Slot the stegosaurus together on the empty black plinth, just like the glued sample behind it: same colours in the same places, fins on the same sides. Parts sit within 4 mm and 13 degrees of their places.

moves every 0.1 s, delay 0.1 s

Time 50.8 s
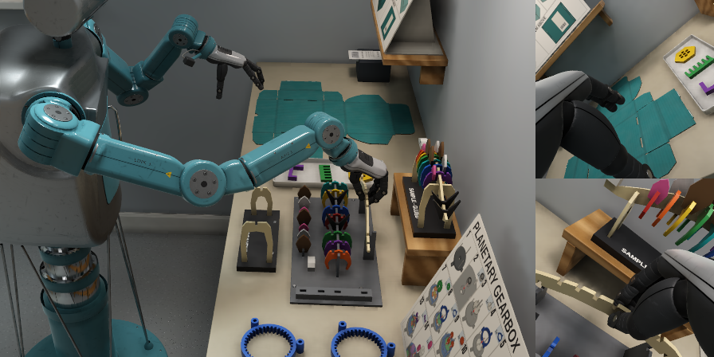C533 R552715573502599514600499495000t515538624i521553625m504553625e467689534 L482704681520598502403520489096t515512623i521394624m504394625e402711702

R451490495500501500500m500496498
R448495495499501499500e481529475
R448496495
R448496496500500500500
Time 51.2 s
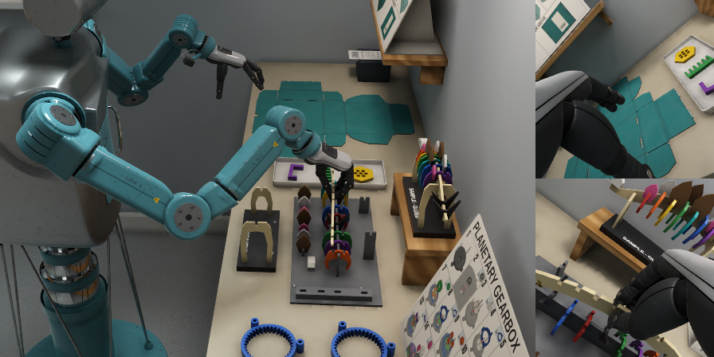C533 R531712571504599513600497494000t515538624i521553625m503553625e459701524 L482704681520598502403520489096t515512623i521394624m504394625e402711702

R448495496
R449495495500500500500
R449495495
R450495495500500500500
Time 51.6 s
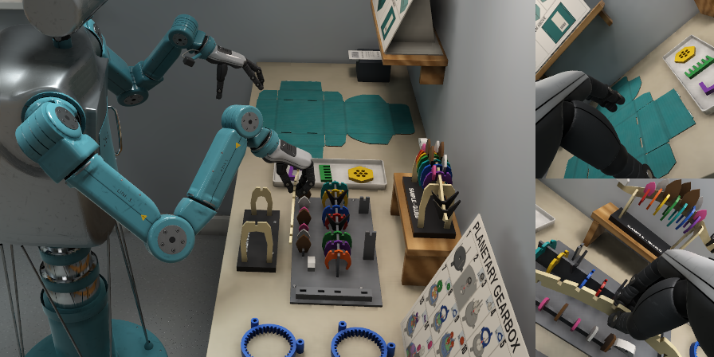C533 R509710570506599514600495494000t515538624i521553625m503553625e451709519 L482704681520598502403520489096t515512623i521394624m504394625e402711702

R453496496
R466502497
R480507499500501500500
R492506500
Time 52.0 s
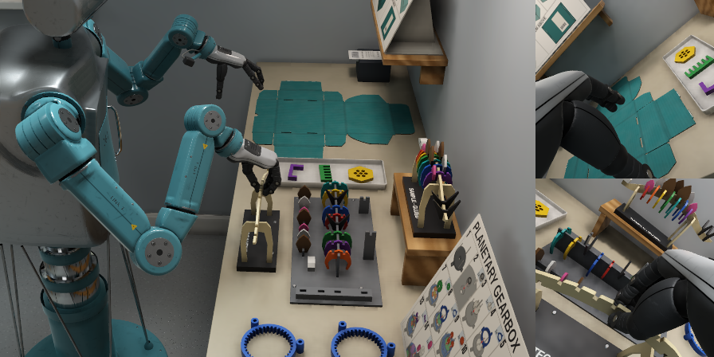C533 R497711569506599514600495493000t515538624i521553625m503553625e445714516 L482704681520598502403520489096t515512623i521394624m504394625e402711702

R497503500
hold
hold
hold
R501502501500498501500
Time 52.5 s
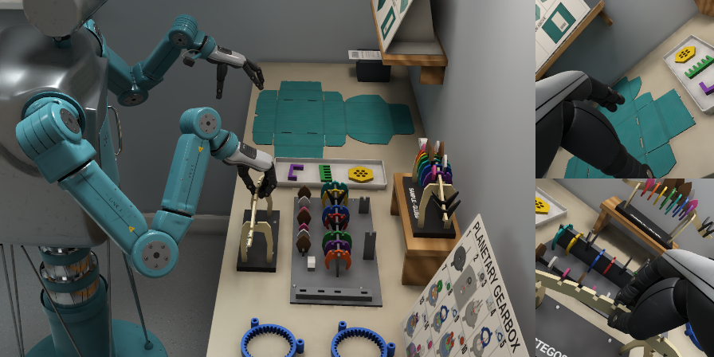C533 R497711569506599514600495493000t515538624i521553625m503553625e444714516 L482704681520598502403520489096t515512623i521394624m504394625e402711702

R501504501500497502500
R501506500500497502500
R501506500
R501506500501499501500
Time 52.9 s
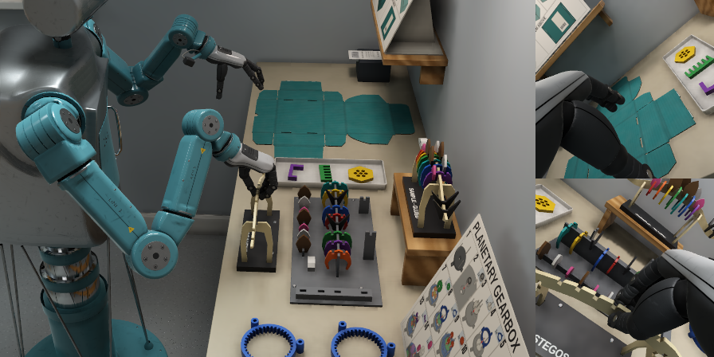C533 R497713569503599514600497497000t515538624i521553625m503553625e443715515 L482704681520598502403520489096t515512623i521394624m504394625e402711702

R501505500
R500505499
R500505500
hold
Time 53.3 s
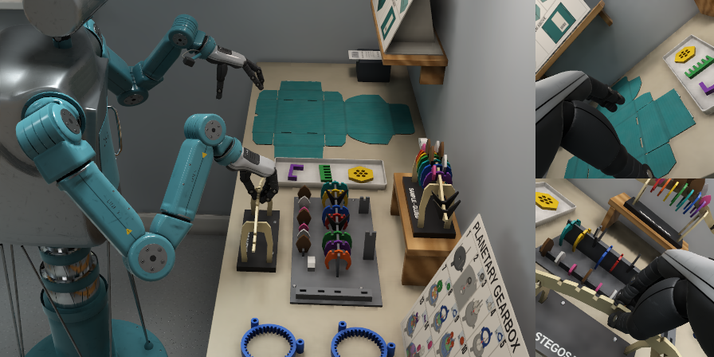C533 R497716569503599515600498497000t515538624i521553625m503553625e442716515 L482704681520598502403520489096t515512623i521394624m504394625e402711702

R500501500
hold
hold
R500501500
R500502500
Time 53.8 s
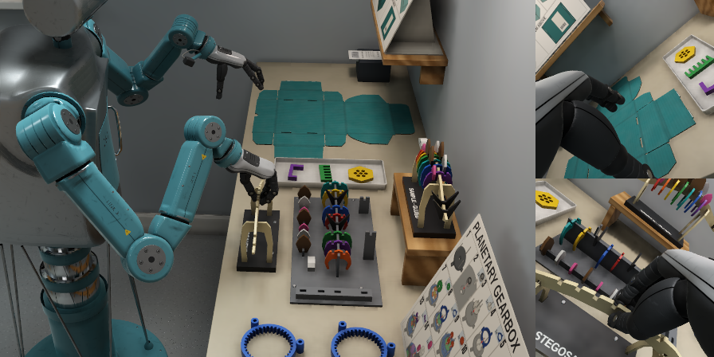C533 R497716569503599515600498497000t515538624i521553625m503553625e442716515 L482704681520598502403520489096t515512623i521394624m504394625e402711702

R500503500
R500504500
R500503500
hold
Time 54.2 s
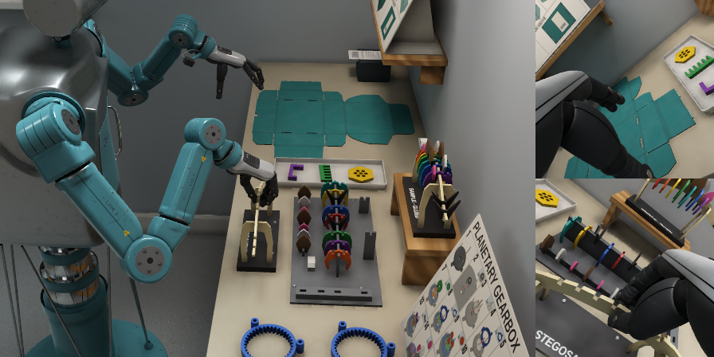C533 R497718569503599515600498497000t515538624i521553625m503553625e441716514 L482704681520598502403520489096t515512623i521394624m504394625e402711702

R500500500
hold
Rt500511496m501497499
R500500500
R500501500
